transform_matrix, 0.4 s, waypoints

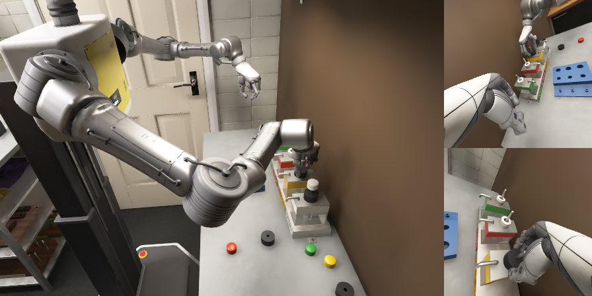R 686 -41 1001, 0 -1 -100, 61 79 0, 40, tips 14 22 134, 26 78 136, 7 78 135, -11 43 71. L 551 345 1098, 0 0 -100, -71 71 -1, 6, tips 17 -34 123, 18 -67 124, 7 -46 80, -11 -43 71. Base. Camera 431 -769 1615, -1 82 -57, 100 -3 -7
right matrix: -0.789 0.615 0.003 0.686 0.615 0.789 -0.009 -0.041 -0.008 -0.005 -1.000 1.001; gripper: 0.040; thumb: 0.014 0.022 0.134; index: 0.026 0.078 0.136; middle: 0.007 0.078 0.135; ring: -0.011 0.043 0.071
left matrix: -0.706 -0.708 0.004 0.551 -0.708 0.706 -0.004 0.345 0.000 -0.006 -1.000 1.098; gripper: 0.006; thumb: 0.017 -0.034 0.123; index: 0.018 -0.067 0.124; middle: 0.007 -0.046 0.080; ring: -0.011 -0.043 0.071
base: 0.000 0.000 0.000

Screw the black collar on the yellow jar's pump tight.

right matrix: -0.643 0.766 -0.002 0.685 0.766 0.643 -0.004 -0.042 -0.002 -0.004 -1.000 1.002; gripper: 0.022; thumb: 0.016 0.043 0.129; index: 0.024 0.066 0.133; middle: 0.006 0.068 0.132; ring: -0.011 0.043 0.069
left matrix: -0.706 -0.708 0.004 0.551 -0.708 0.706 -0.003 0.344 -0.001 -0.005 -1.000 1.099; gripper: 0.005; middle: 0.007 -0.047 0.080; ring: -0.010 -0.044 0.071
base: -0.001 0.000 0.000
